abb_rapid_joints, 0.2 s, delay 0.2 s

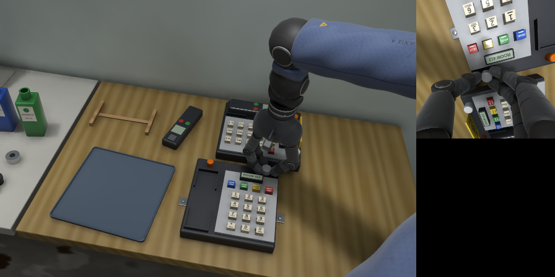R joints 114 41 -120 111 -71 12 81, 720 -247 58, -1 -1 -100, 24 97 -1, 13, tips 0 -19 177, 15 17 179, -15 17 178. Torso joints 576. Base. Camera 40 -224 806, 69 13 -71, 25 -97 6
MoveAbsJ [114.2,40.9,-120.1,111.1,-71.4,11.8,81.2], vmax, fine, tool0;
g_MoveTo 13.4;
Set_thumb [0.0,-19.2,176.5];
Set_index [15.2,16.6,178.5];
Set_middle [-15.2,16.8,178.4];
Set_torso [576.0];
Set_base [0.0,0.0,0.0];

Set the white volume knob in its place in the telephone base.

MoveAbsJ [113.8,40.9,-120.2,111.2,-71.2,11.4,81.3], vmax, fine, tool0;
g_MoveTo 0.6;
Set_thumb [0.0,-18.2,176.6];
Set_index [15.2,15.6,178.5];
Set_middle [-15.2,15.8,178.4];
